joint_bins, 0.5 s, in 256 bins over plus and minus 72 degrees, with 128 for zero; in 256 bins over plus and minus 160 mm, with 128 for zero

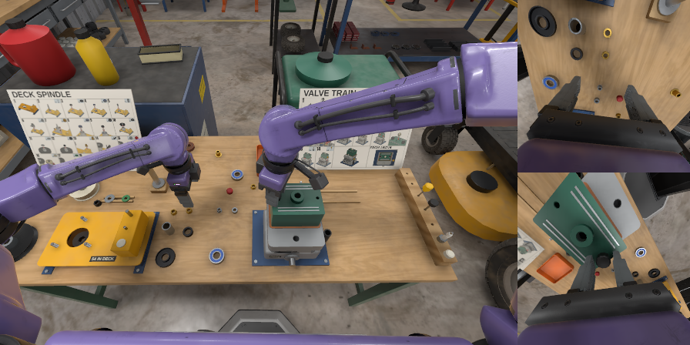R joints 137 13 48 111 -30 -65 20, 412 -36 240, 0 0 -100, -90 44 0, 34. L joints 79 53 90 105 -68 -100 -5, 486 212 131, 0 0 -100, 100 2 0, 80. Torso joints 808. Base. Camera 124 2 715, 60 1 -80, 1 -100 0

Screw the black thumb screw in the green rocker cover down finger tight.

108 141 147 128 113 107 41 93 128 128 128 128 128 128 128 218 127 128 128 128
